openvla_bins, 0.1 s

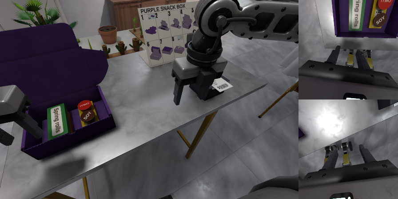R 116 -7 384, 0 68 73, 96 -21 19, 67. L -287 82 301, 0 69 73, 96 -21 20, 50. Base. Camera 437, 0 -69 -73

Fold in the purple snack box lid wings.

128 128 128 128 128 128 155 128 128 128 128 128 128 115 126 128 138
